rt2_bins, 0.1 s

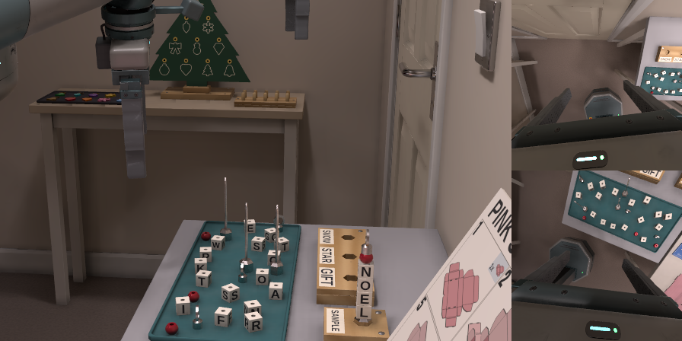R 405 -429 196, 0 19 -98, 4 -98 -19, 128. L 691 -4 314, 0 0 -100, 0 -100 0, 128. Camera 485 -1440 468, 8 95 -29, 100 -9 0

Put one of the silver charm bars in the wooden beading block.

0 135 134 126 129 126 133 0 128 128 128 128 128 128 0
